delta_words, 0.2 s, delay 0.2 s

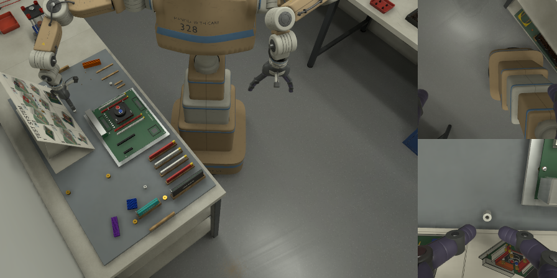R -639 1313 875, 0 100 0, 61 0 -79, 23, tips 0 -20 146, 0 20 146. L 223 1028 752, 0 100 0, -100 0 4, 126, tips 0 75 146, 0 -74 147. Base. Camera 1388, 0 88 47, 100 0 0

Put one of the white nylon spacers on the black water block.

R down 24 tipaway 0 open 1t500500500i500500501 L right 0 tipaway 0
